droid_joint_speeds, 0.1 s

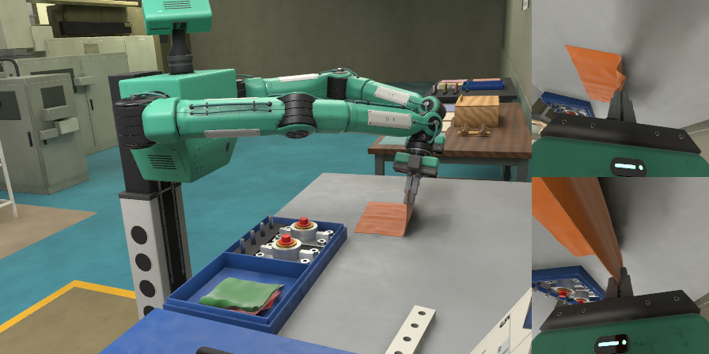R joints 90 -21 -119 25 102 -102 -46, 698 47 97, -12 -46 -88, 99 -5 -11, 2. L joints 92 43 -105 69 -52 73 -74, 696 271 108, -11 -50 -86, 99 -5 -10, 2. Torso joints 678. Base. Camera 871 -1184 526, -42 87 -27, 91 41 -7

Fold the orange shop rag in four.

[0.21, 0.29, 0.04, 0.85, -0.02, 0.23, 0.47, 0.98, 0.04, 0.21, -0.02, 0.40, -0.13, -0.31, 0.18, 1.00, 0.002, 0.000, 0.000, 0.00]
